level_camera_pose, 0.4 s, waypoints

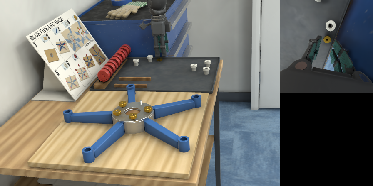R 39 599 1740, 2 100 5, 26 -5 96, 38. Base. Camera 657, -4 42 91, 99 10 0
R510650685502600505526495596038 B500500500

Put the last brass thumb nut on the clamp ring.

R510656685502600506527494596038
